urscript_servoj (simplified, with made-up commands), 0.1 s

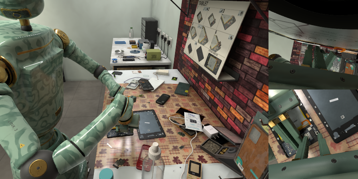R joints 59 31 -52 102 97 -100 1, 515 -86 31, 6 43 -90, 99 -12 1, 24. L joints 51 26 -66 100 83 -40 158, 474 -79 24, 15 -88 -44, 99 16 1, 7. Torso joints 224. Base. Camera 567 -655 553, -4 87 -48, 100 5 1
right: servoj([1.0236, 0.5489, -0.9123, 1.7824, 1.6998, -1.7377, 0.0182])
right: rq_move(200)
left: servoj([0.8947, 0.4473, -1.1516, 1.7528, 1.4455, -0.6991, 2.7583])
left: rq_move(239)
set_torso([0.224])
set_base([0.000, 0.000, 0.0000])

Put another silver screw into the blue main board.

right: servoj([1.1409, 0.4857, -0.9442, 1.6575, 1.8076, -1.8549, -0.1870])
left: servoj([0.9383, 0.5041, -1.1389, 1.8268, 1.4883, -0.7373, 2.7299])
left: rq_move(235)
